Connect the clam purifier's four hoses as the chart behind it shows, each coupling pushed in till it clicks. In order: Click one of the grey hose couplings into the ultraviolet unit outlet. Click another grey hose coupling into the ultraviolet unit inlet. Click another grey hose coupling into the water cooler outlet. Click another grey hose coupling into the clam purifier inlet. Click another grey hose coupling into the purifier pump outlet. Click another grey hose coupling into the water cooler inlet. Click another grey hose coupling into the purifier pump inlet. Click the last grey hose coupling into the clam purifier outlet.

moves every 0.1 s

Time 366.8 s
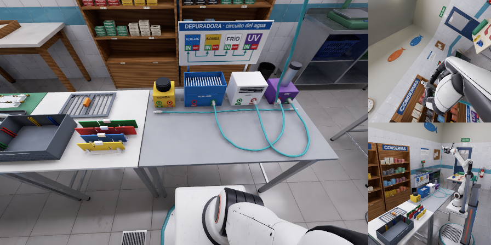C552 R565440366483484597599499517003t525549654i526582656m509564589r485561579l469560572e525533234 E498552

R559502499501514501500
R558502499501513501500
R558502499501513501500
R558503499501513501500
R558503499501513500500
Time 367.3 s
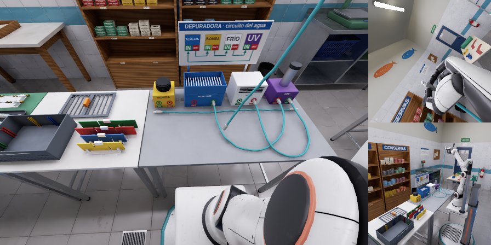C552 R600441365507483598600499493003t525549654i526582656m509564589r485561579l469560572e523531245 E498552

R558502499501513500500
R557502499501513501500
R553502499501512501500
R545502499501510500500
R538501499501509500500
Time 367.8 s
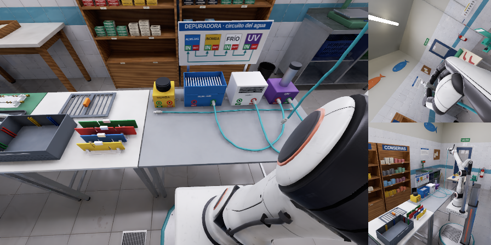C552 R629442365526482595596500473003t525549654i526582656m509564589r485561579l469560572e531529258 E498552

R530501499502508500500
R522501499501506500500
R513500499
R507499499501502500500
hold
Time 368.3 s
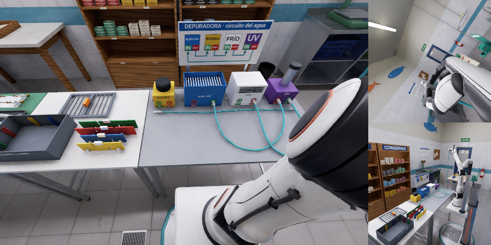C552 R640442364534481592594500466003t525549654i526582656m509564589r485561579l469560572e536529263 E498552

hold
hold
hold
hold
R499500500
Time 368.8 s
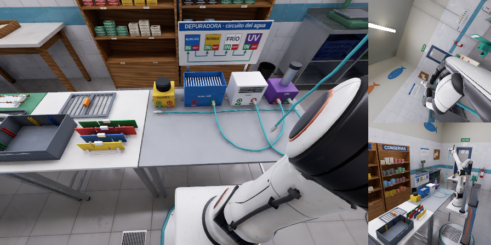C552 R640442364534481592594500465003t525549654i526582656m509564589r485561579l469560572e536529263 E498552

R498500500
hold
hold
hold
hold
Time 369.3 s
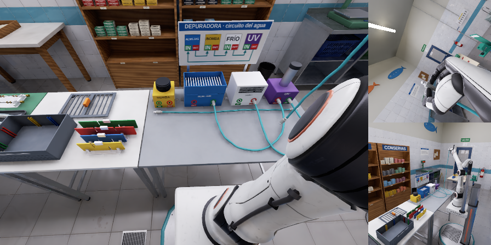C552 R640442364534481592594500465003t525549654i526582656m509564589r485561579l469560572e536529263 E498552

hold
R498502499499500500500
R496505499497501501500t501513495i502487493
R492509500495502502500
R488513500493502503500
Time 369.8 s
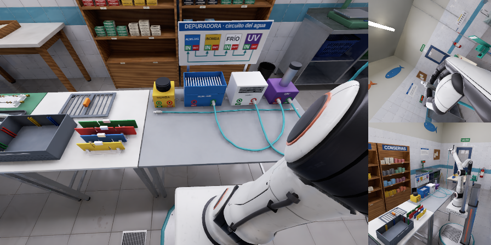C552 R639445364536485592593500463004t525549655i526582656m509564589r485561579l469560572e534529262 E498552

R484518500491502504500t502512495i502488493
R480524501489502505500
R474529502487501505500t502511495i502488494
R469533502485500505500
R464536503485499505500i502489494
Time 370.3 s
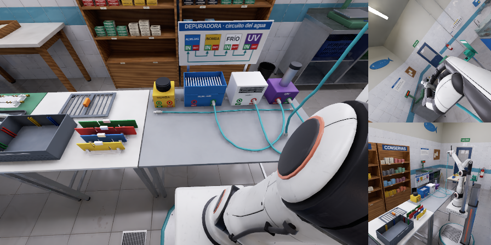C552 R627460365540507591592500460004t525548654i526582656m509564589r485561579l469560572e529529254 E498552

R461537504485497505500
R459536504485495505500
R457537505486494505500
R455536505486494505500
R454537505486493504500
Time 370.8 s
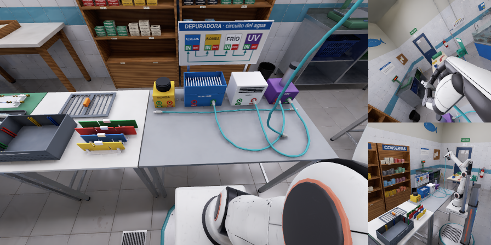C552 R604481367533533589594498466004t525548654i526582656m509564589r485561579l469560572e527531243 E498552

R454537505486492504500
R454537505487492505500
R455537506487492505500
R455538506486493505500
R455539505487493504500
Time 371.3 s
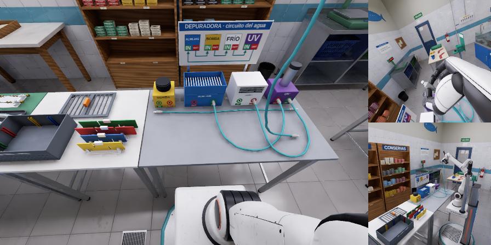C552 R579503369520554582597498477004t525548654i526582656m509564589r485561579l469560572e532532237 E498552

R455540505488493504500
R456542504489494504500
R457544503490495503500
R458546503491495502500
R459548502491495502500
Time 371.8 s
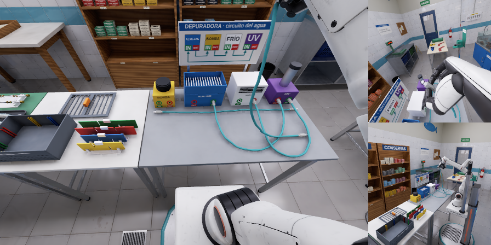C552 R554527370511568572599498486004t525548654i526582656m509564589r485561579l469560572e539532236 E498552

R460549501492496502500
R460550501493497502500
R459551501493497502500
R459552502493496502500
R461551502493496501500
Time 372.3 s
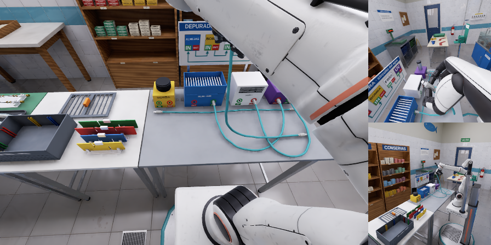C552 R534552370507576565600498491004t525548654i526582656m509564589r485561579l469560572e543532240 E498552

R461551501492497501500
R460551500492497502500
R460551501493497502500
R460551501494497501500
R460552501493497501500
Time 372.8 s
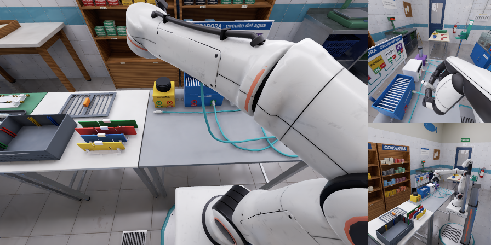C552 R510583371504583556600498496004t525548654i526582656m509564589r485561579l469560572e538530252 E498552

R460551501493497502500
R461551501493497502500
R462550501493496502500
R463549502494496502500
R468547505495497502500
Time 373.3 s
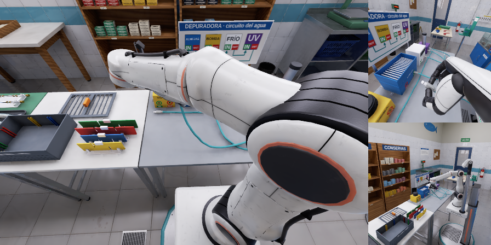C552 R488611371501589546600498501004t524548654i526582656m509564589r485561579l469560572e524530267 E498552

R473544508495498502500
R478541512495498502500
R483538515
R489536518498499501500
R492534521498499501500
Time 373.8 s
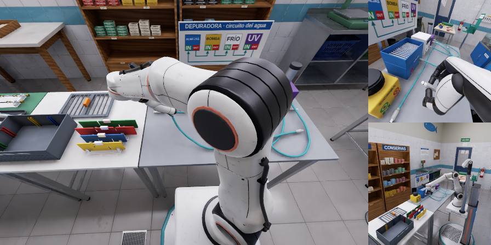C552 R477634378500591540600499503004t524548654i526582656m509564589r485561579l469560572e510535281 E498552

R495532523
R496532524499500502500
R496532524
R497530522
R497526519499499501500
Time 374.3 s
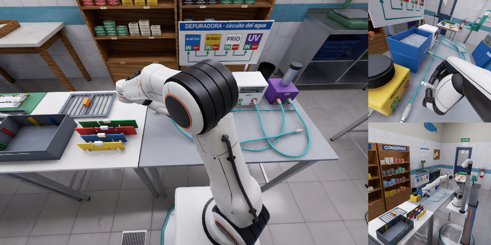C552 R474650390499592538600499503004t524548654i526582656m509564589r485561579l469560572e500543294 E498552

R497522517
R498519514
R499514510
R500508507
R500504503
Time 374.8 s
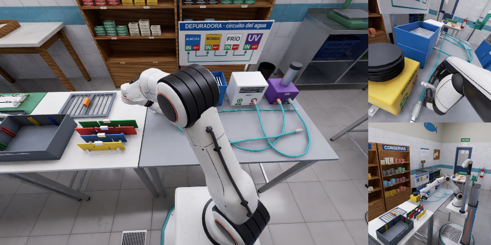C552 R472661398499593537600500504004t524548654i526582656m509564589r485561579l469560572e496549301 E498552

R500501501
hold
hold
hold
hold
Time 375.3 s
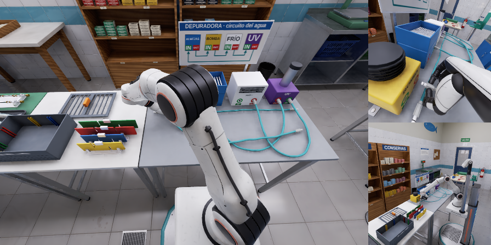C552 R472662399498593538600500504004t524548654i526582656m509564589r485561579l469560572e496549302 E498552

hold
R503499499
hold
hold
R501498499500501500500
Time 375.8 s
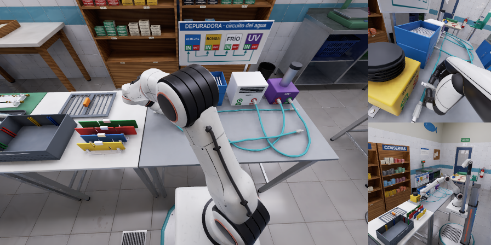C552 R472662399498593538600500504004t524548654i526582656m509564589r485561579l469560572e496549301 E498552

hold
hold
hold
hold
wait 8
Rt504512495i502490495
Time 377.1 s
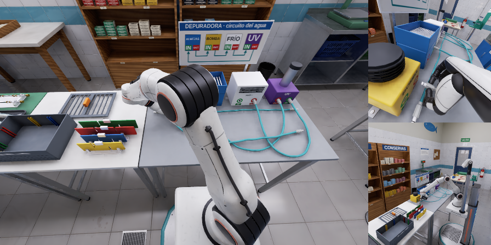C552 R472662399499593538600500503004t524548654i526582656m509564589r485561579l469560572e496549302 E498552

hold
R501499499498501500500
R501499499495502500500
R502499501491503500500
R503499502487505501500
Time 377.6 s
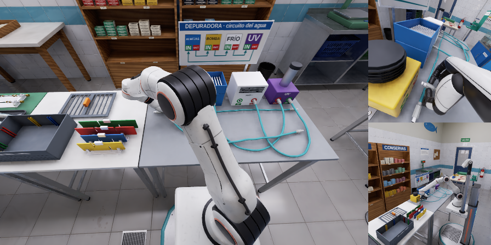C552 R473662398500596528600500500004t525548654i526582656m509564589r485561579l469560572e496551304 E498552

R503499503485506501500
R503500502484506501500
R502500501486505501500
R502500501490504501500
R501499500495502500500
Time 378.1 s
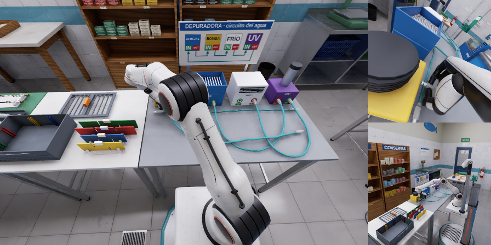C552 R474662398500600504600500490004t525548654i526582656m509564589r485561579l469560572e494560314 E498552

R501499500498501500500
hold
hold
hold
hold
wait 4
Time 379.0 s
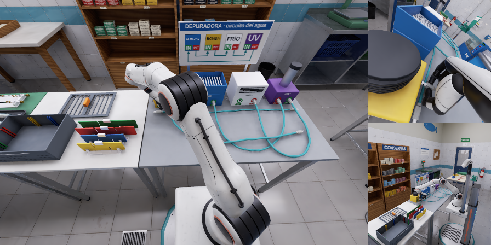C552 R474662398500600503600500490004t525548654i526582656m509564589r485561579l469560572e494561315 E498552

hold
hold
hold
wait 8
R501500502
R501500504
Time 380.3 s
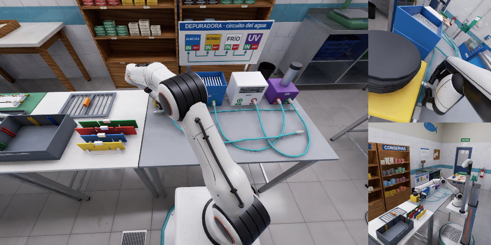C552 R473662399500600503600500490004t525548655i526582656m509564589r485561579l469560572e494561315 E498552

R501500506
R500499507
R500499507
R501499505
R501499503i502490496
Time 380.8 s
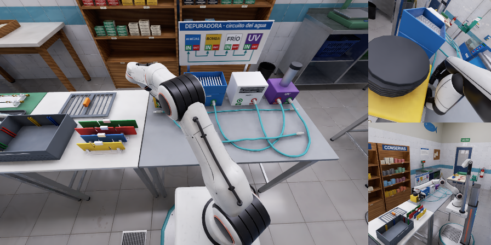C552 R473663403501600503599500490004t525548655i526582656m509564589r485561579l469560572e493564317 E498552

R501498502
hold
hold
hold
hold
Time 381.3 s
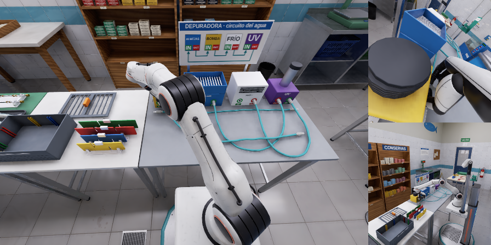C552 R473663403501600503599500490003t525549654i526582657m509564589r485561579l469560572e493565318 E498552

hold
R500498502500501500500t503514493i502487493m500500501
R500498505t503522489i503480489r500500501l500499501
R501498506500495500500t504524488i504478487
R501498505501489500500t504524488i503476486r500501500
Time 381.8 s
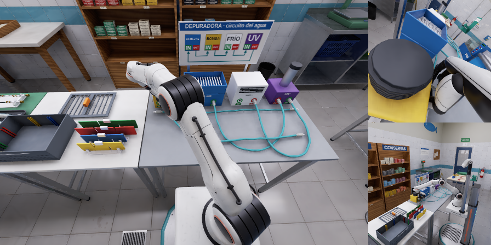C552 R474663405501600503600499492002t524551654i527583657m509564590r485561580l468559573e493566318 E498552

R501497504507492500500m500500499l501500500
R501498501512497500500
R500497499514499500500r500500499l501501499
R500497500514499500500
R500497500515500500500
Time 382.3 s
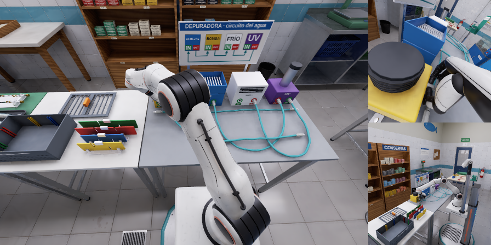C552 R474662406500598522600500500001t525551654i527583657m509564589r486561579l469560572e495557311 E498552

R500497500514500500500
R500497503506502500500
R500496506498505500500
R501496508497506500500
R501497510499507500500
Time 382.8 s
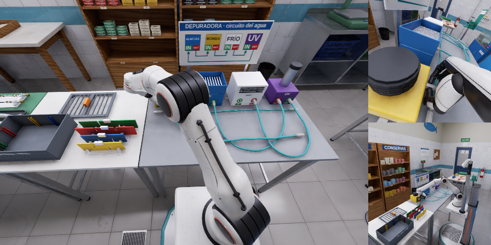C552 R474662407502596530600500493001t523551654i527583657m509564589r486561579l469560572e494558311 E498552

R501497511500507500500t505523488i504475485
R501497512500507501500
R501497511500506501500
R501498511500506500500
R501498510500505500500
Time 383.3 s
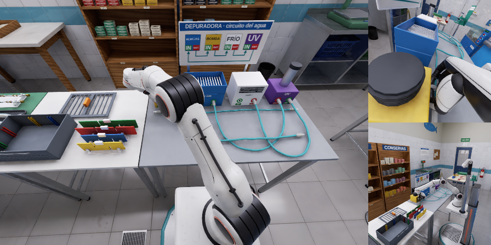C552 R473662409505596528598500481001t518552654i526583657m509564589r486561579l469560572e492563316 E498552

R502499508500504500500
R502499507500502500500
hold
R502499507500501500500
hold
R502499507500500500500t510521489i505477487
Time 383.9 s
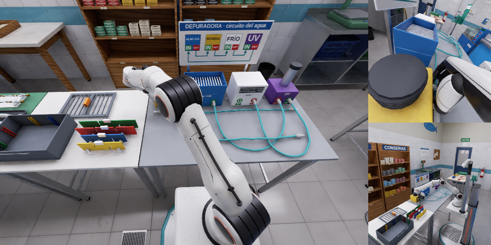C552 R473662410507596528597500477001t517552654i526583657m509564589r486561579l469560572e491565317 E498552

R503499504500494500500t509516491i504481489m500500499r500501499
R503499500500487500500t509512494i503485492l500500499
R503499497499484500500t507508496i501489495
R502499496499485500500t505506497i498492497
R501500496500491500500t504506497i500494497l501500501
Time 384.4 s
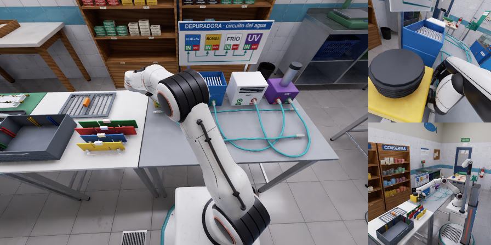C552 R473662409501596529600500499003t521549654i526582656m509564588r486562579l468560571e494557310 E498552

Rt503506498i501495498m500500501r499500500
Rt502505498i500496498
Rt502504498
R501499499r500499500
Rt501504498m500500501r500499501l501499501
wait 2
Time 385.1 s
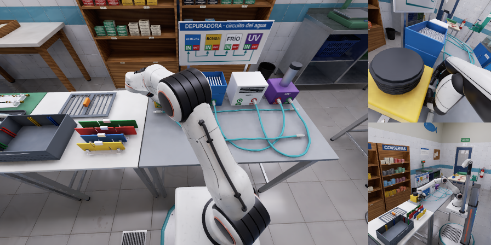C552 R474662409500596529600500502003t522549654i526582657m509564590r485561580l469559573e495556310 E498552

R501499499
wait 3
Rm500499501
Rt500502499i500498499
Rt500499500i500501500m500501500
Rm500501499
Rt500498500i500502500r501500500l499500500
Rt500498500i500502500
Rt500496500i499503500
Rt501493500i499509500m500498506r499498505l501500503
Ri499508500m500499508l502498507
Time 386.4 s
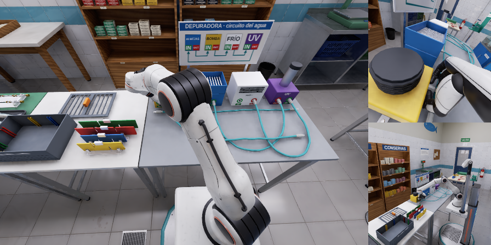C552 R474662409500596529600500501011t522543654i525588657m509564591r486560581l468559573e495556310 E498552

Rt502497500m500500508l501499505
Ri500501500m499500508r501496506l502497505
Rm499499507r501497505l501498504
Rm500499506r500498505l501499505
Rr500500503l501500503
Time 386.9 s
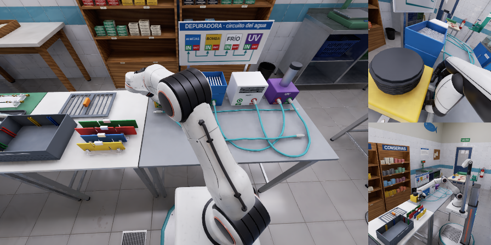C552 R474662409500596529600500501016t524540654i524593657m509562604r486556590l470555582e495556310 E498552

Rm500500502l501500502
Rr500501502l500500501
Rl500500501
Rr500501502
R501497498
R501495495
R503491492
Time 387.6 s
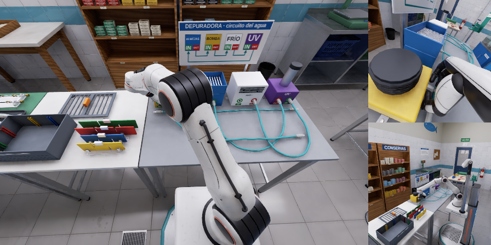C552 R474660408500596529600500502016t524540654i524593657m509562605r486557594l470555585e495555309 E498552

R507487490501501500500
R515484487502503501500
R526483483503506502500
R538483480505509502500
R547485477507511502500
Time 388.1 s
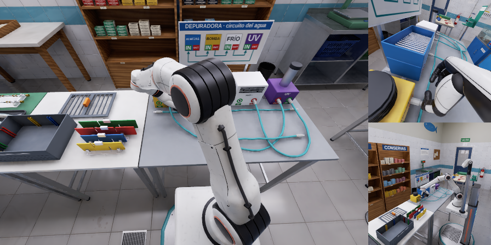C552 R484653401500594535600503493016t524540654i524593657m509562605r486557594l470555585e503546301 E498552

R552487475508513502500
R554487475508514502500
R555487475508514502500
R554488475508514502500
R554488475508514502500
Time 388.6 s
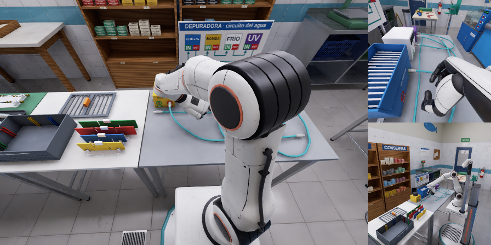C552 R516645387505586551594513468016t524540654i524593657m509562605r486557594l470555585e518534285 E498552

R554488476507514502500
R554488476507514502500
R554488476508514502500
R555488476507514502500
R555489477506514502500
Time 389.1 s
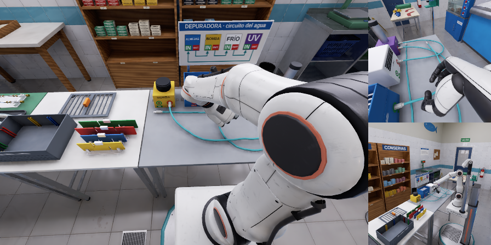C552 R546639374514579560583524449016t524540654i524593657m509562605r486557594l470555585e530529267 E498552

R556493480503515502500
R557497483500515503500
R557502488496515504500
R558505491492516504500
R559508493489516505500
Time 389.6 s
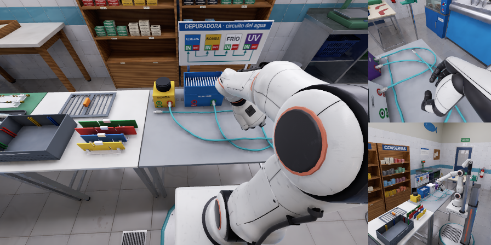C552 R575639367522582553566528430016t524540654i524593657m509562605r486557594l470555585e532529264 E498552

R559509494489516505500
R559510494489515505500
R560510495489515506500
R560510495489516506500
R560510494489516505500
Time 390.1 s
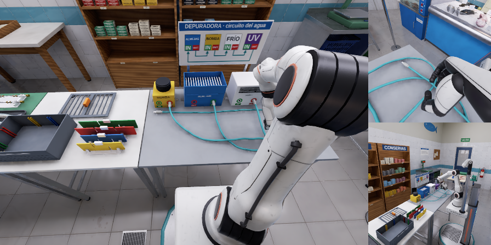C552 R610646361521594526537517408016t524540654i524593657m509562605r486557594l470555585e542534286 E498552

R560511494489515505500
R559511494489514505500
R554513495490513505500
R546517496492511504500
R533519496494508502500
